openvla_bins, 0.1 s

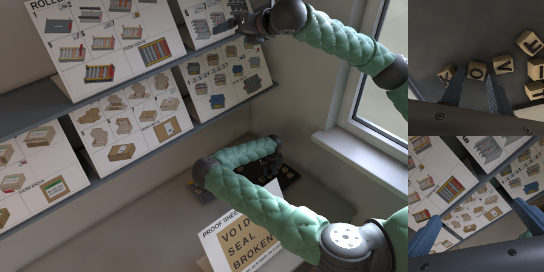R 83 -293 1059, -59 -1 81, 81 3 59, 110. L 334 190 1859, 5 74 67, 99 -11 5, 33. Base. Camera 1442, -5 -74 -67

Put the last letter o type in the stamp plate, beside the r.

128 128 128 128 128 128 255 128 129 129 128 128 128 76 128 128 128
